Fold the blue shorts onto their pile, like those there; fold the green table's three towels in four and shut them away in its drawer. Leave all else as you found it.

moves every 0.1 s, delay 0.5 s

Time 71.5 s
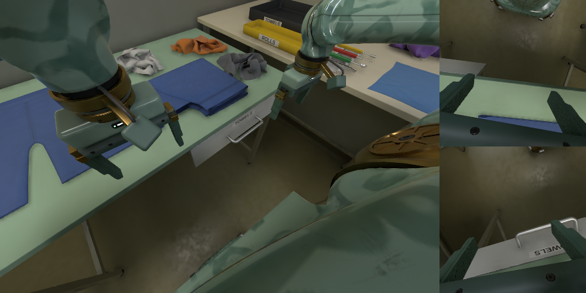C557 R553583339500600500417500444110e617521305 L468564285500600500418500443110e406508247 E465557

hold
L500500499 E510494
E534479
R500499499 E567457
L500499500 E600436
E624421
E632416
E624422
E601436
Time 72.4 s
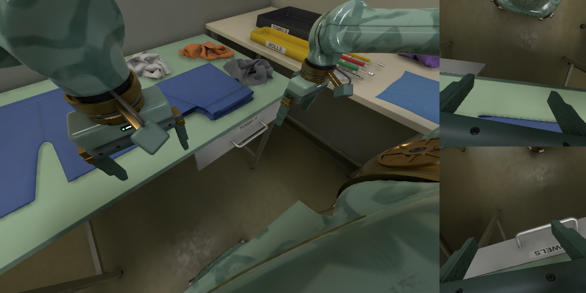C555 R561584334500600500413500450110e622522296 L472565287500600500414500449110e407509254 E469554

E566458
hold
hold
hold
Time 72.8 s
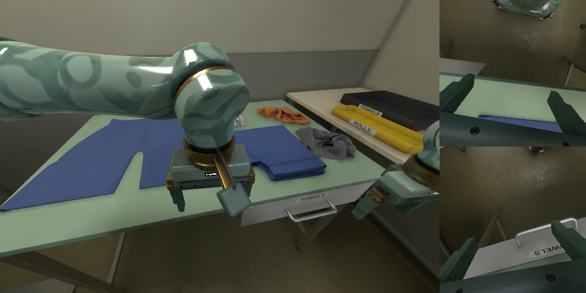C534 R606591282500600500400500505110e636529216 L506572290500600500400500504110e433515297 E502533

hold
hold
hold
hold
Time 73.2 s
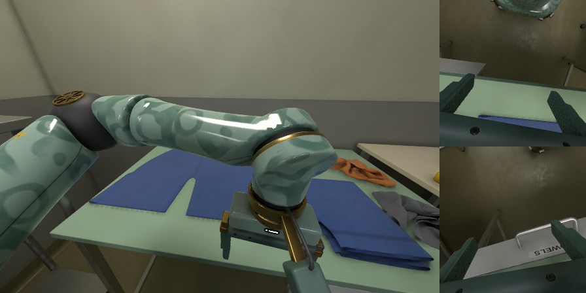C526 R615594257500600500404500527110e630532186 L519575287500600500403500526110e450518310 E514525

R500500500
hold
Re501500500 Le500499499
L500500499
R500500499e502500500 L500501499e499496498
Le498495498
Re502500500 Le499494497
Re502501501 Le499496498
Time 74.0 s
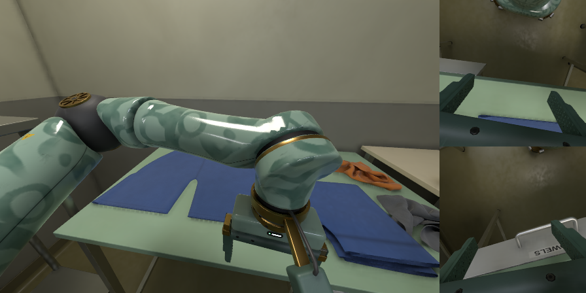C526 R615594256500600500404500528110e630532185 L520575287500600500404500527110e450519310 E515525

Re502500500 Le500495498
Re501500501 L499500499e499494497
Re501500500 Le499493496
R499500500e501500500 Le499492496
